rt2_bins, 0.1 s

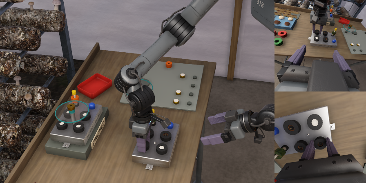R 467 -108 58, 0 0 -100, 59 80 0, 39. L 278 12 162, 66 -56 -50, -64 -77 0, 94. Base. Camera 798 893 1111, -24 -75 -61, -94 33 -5

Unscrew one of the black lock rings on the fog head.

0 128 128 128 128 128 148 177 128 128 128 128 128 128 0 128 128 128
